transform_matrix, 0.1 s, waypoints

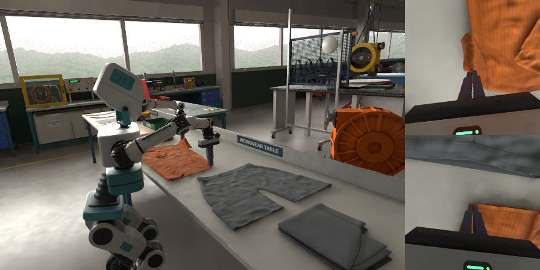R 558 -11 832, 3 0 -100, -97 -24 -3, 5. L 506 506 879, 0 -1 -100, -97 -25 0, 5. Base. Camera 70 -1451 1417, 29 92 -25, 95 -31 -5
right matrix: 0.242 -0.970 0.034 0.558 -0.970 -0.242 0.002 -0.011 0.007 -0.033 -0.999 0.832; gripper: 0.005
left matrix: 0.245 -0.970 0.001 0.506 -0.969 -0.245 -0.008 0.506 0.008 0.001 -1.000 0.879; gripper: 0.005
base: 0.000 0.000 0.000

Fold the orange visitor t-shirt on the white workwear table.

right matrix: 0.241 -0.965 0.103 0.548 -0.970 -0.240 0.024 -0.015 0.002 -0.105 -0.994 0.840; gripper: 0.007
left matrix: 0.244 -0.970 -0.003 0.462 -0.970 -0.244 0.000 0.496 -0.001 0.003 -1.000 0.921; gripper: 0.007
base: -0.001 0.000 0.000
